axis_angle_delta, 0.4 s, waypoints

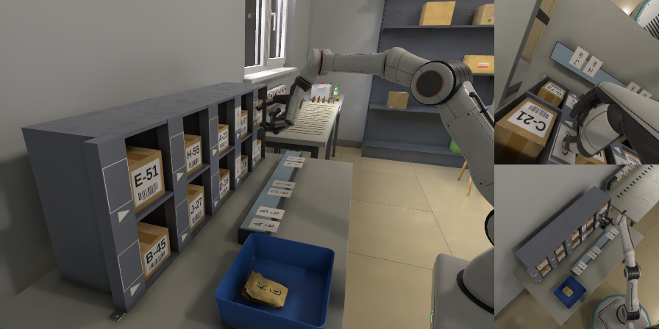R 835 -283 238, 93 15 -33, -33 0 -94, 44, tips 23 28 178, 34 93 178, 9 93 177, -14 57 94, -30 55 85. Base. Camera 286 749 485, 48 -80 -36, -85 -52 1

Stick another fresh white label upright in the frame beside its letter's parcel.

position: 0.7 -1.1 -2.7; rotation: -0.15 0.83 0.54 0.6; gripper: 3.9; thumb: -0.3 0.6 -0.1; index: 0.0 0.0 0.0; middle: 0.0 0.0 0.0; ring: 0.0 0.0 0.0; little: 0.0 0.0 0.0
base: 0.0 0.0 0.0
